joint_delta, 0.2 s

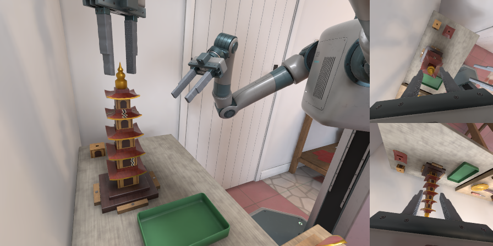R joints 50 -1 -40 122 39 -101 17, 555 149 267, 42 64 -64, -84 54 0, 56. L joints -57 141 63 81 115 -90 -159, 665 317 351, 0 0 -100, -25 -97 0, 56. Torso joints 621. Base. Camera 403 718 396, 22 -91 -35, -96 -26 6

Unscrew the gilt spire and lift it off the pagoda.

R500500500501500499500500 L480492499519485522470500 B500500500
